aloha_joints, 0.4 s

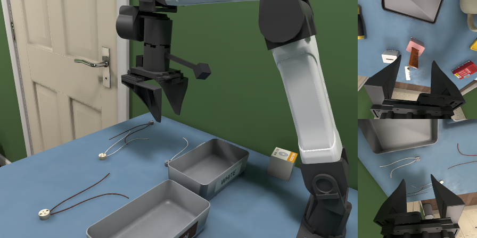R joints 0 27 70 83 89 5, 406 -294 125, 0 2 -100, 9 100 2, 63. L joints 1 22 77 79 90 0, 396 297 127, 4 0 -100, 1 100 0, 75. Camera 94 175 356, 48 -78 -40, -84 -54 7
[0.009, 0.380, 1.340, 1.377, 1.568, -0.005, 1.00, -0.004, 0.470, 1.226, 1.447, 1.549, 0.086, 0.83]

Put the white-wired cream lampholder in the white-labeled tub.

[0.009, 0.380, 1.340, 1.377, 1.568, -0.005, 1.00, 0.022, 0.621, 1.032, 1.476, 1.553, 0.531, 0.63]
